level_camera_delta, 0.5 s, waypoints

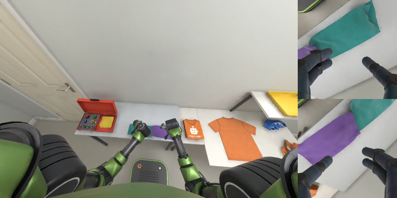R 142 866 300, -29 88 37, -74 -45 50, 54, tips 0 -36 145, 12 35 146, -12 35 146. L -86 882 330, 0 97 24, -75 -16 65, 55, tips 0 36 145, 12 -36 147, -12 -36 147. Base. Camera 1036, 0 81 59, 100 0 0

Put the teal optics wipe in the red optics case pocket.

R519522512491452493501t500500500i500500500m500500500 L495600530473433492501t500500500i500500500m500500500 B500500500
